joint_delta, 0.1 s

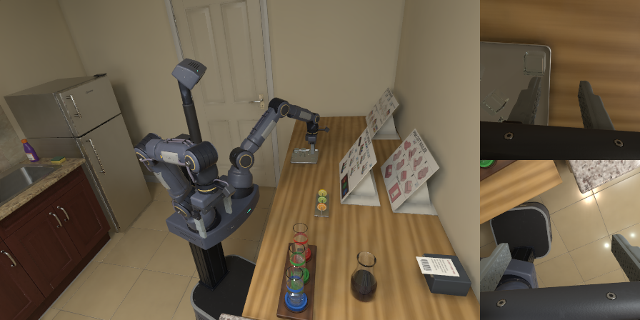R joints 0 6 -5 70 -20 101 -9, 402 -364 433, 0 0 -100, 0 -100 0, 110. L joints 57 34 -20 67 7 61 -56, 241 710 112, 1 -1 -100, 32 -95 1, 40. Torso joints 569. Base. Camera 908 -803 991, -57 67 -48, 80 59 -13

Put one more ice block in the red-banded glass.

R500500500500499500500500 L535550496409512538508500 B500500500
